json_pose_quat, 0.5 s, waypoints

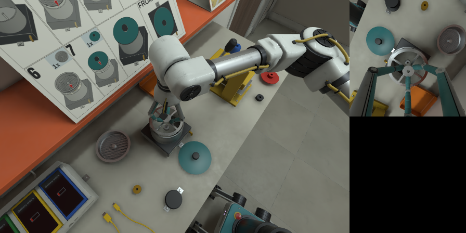R 657 -123 162, 0 1 -100, 100 -9 0, 27, tips 0 -19 199, 18 11 199, -17 11 199. Camera 508 110 725, 20 -40 -89, -84 -53 5
{"arm": {"position": [0.657, -0.123, 0.162], "rotation": [0.004, -0.737, -0.676, -0.007], "gripper": 0.027, "thumb": [0.000, -0.019, 0.199], "index": [0.018, 0.011, 0.199], "middle": [-0.017, 0.011, 0.199]}}

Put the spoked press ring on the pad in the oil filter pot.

{"arm": {"position": [0.658, -0.124, 0.136], "gripper": 0.012, "thumb": [0.000, -0.007, 0.195], "index": [0.000, 0.002, 0.192], "middle": [0.001, 0.002, 0.192]}}
